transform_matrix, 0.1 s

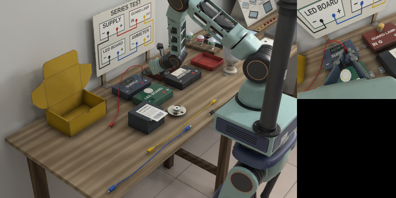R 655 -110 100, 77 -12 -63, -17 -99 -1, 11. Base. Camera -503 1221 1090, 55 -64 -54, -76 -65 0
matrix: 0.617 -0.167 0.769 0.655 -0.112 -0.986 -0.124 -0.110 0.779 -0.010 -0.627 0.100; gripper: 0.011
base: 0.000 0.000 0.000

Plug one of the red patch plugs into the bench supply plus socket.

matrix: 0.613 -0.167 0.772 0.656 -0.107 -0.986 -0.128 -0.110 0.783 -0.004 -0.622 0.092; gripper: 0.000
